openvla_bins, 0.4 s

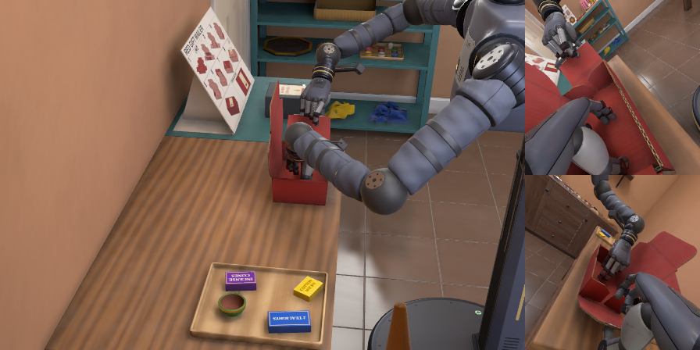R 158 -140 1959, -10 97 24, -29 20 -94, 28, tips 16 17 107, 16 76 107, 6 44 74, -10 40 66, -22 39 60. L 113 25 1808, -1 86 52, -12 51 -85, 62, tips 15 -11 124, 23 -88 125, 6 -88 125, -10 -41 65, -21 -39 58. Base. Camera 1763, 0 -86 -51

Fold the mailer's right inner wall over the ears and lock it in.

121 127 80 159 120 114 73 128 128 128 128 128 128 128 128 128 128 128 128 128 128 128 128 128 128 128 128 128 181 128 128 128 128 128 128 128 128 128 128 128 128 128 128 128 128 128 128
